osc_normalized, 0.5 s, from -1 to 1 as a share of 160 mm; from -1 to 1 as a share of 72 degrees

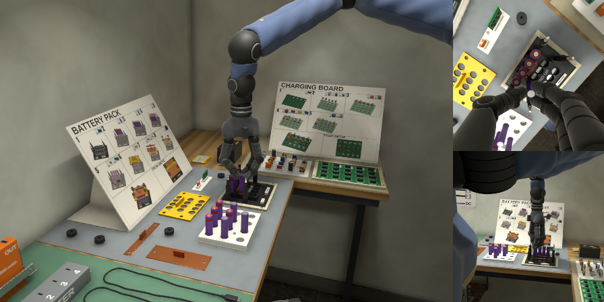R 697 -321 888, -2 -1 -100, -86 -52 2, 5, tips 0 -14 176, 15 13 178, -15 14 178. Base. Camera 459 615 1320, 27 -90 -35, -96 -30 1

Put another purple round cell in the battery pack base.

[0.001, 0.006, -0.033, 0.000, 0.000, 0.000, 1.00, 0.000, 0.000, 0.000, 0.000, 0.000, 0.000, 0.000, 0.000, 0.000, 0.000, 0.000, 0.000]
